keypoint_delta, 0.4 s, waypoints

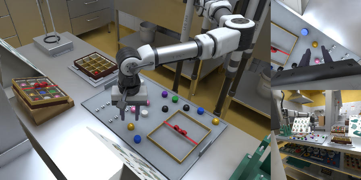R -15 539 511, 0 100 1, -100 0 0, 37. Camera 604, 0 63 77, 100 -1 0

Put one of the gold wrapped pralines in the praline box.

R500508499501501498501501498
